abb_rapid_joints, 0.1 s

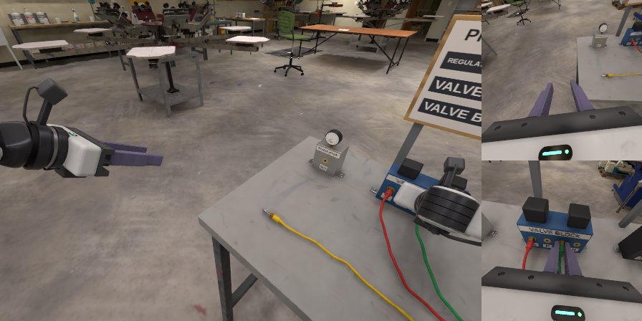R joints 62 62 -76 108 -159 83 93, 574 -436 59, 61 -51 -61, -64 -77 0, 13. L joints 126 78 -123 124 76 -35 -155, 536 241 210, 71 -41 -57, -50 -87 0, 45. Torso joints 367. Base. Camera 157 6 491, 80 6 -60, 7 -100 0
T_ROB_R: MoveAbsJ [61.6,61.7,-76.1,108.4,-158.7,82.9,92.6], vmax, fine, tool0;
T_ROB_R: g_MoveTo 12.7;
T_ROB_L: MoveAbsJ [125.6,77.7,-123.4,124.1,76.3,-34.8,-154.8], vmax, fine, tool0;
T_ROB_L: g_MoveTo 44.9;
Set_torso [366.7];
Set_base [0.0,0.0,0.0];

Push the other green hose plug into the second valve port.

T_ROB_R: MoveAbsJ [61.6,61.6,-76.2,108.7,-159.0,83.3,92.8], vmax, fine, tool0;
T_ROB_R: g_MoveTo 27.7;
T_ROB_L: MoveAbsJ [125.5,77.7,-123.4,124.0,76.2,-34.8,-154.8], vmax, fine, tool0;
Set_base [-0.1,0.0,0.0];
